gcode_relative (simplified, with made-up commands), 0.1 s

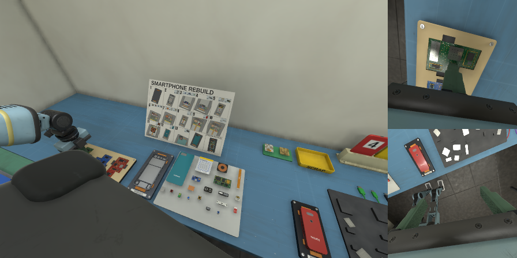R 335 -384 1140, 0 0 -100, 0 -100 0, 110. L 262 672 845, 0 0 -100, 99 17 0, 0. Base. Head 29 43. Camera 154 40 1380, 64 35 -68, 48 -88 0

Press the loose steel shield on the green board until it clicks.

T2 G91 G1 X-0.9 Y4.2 Z16.7
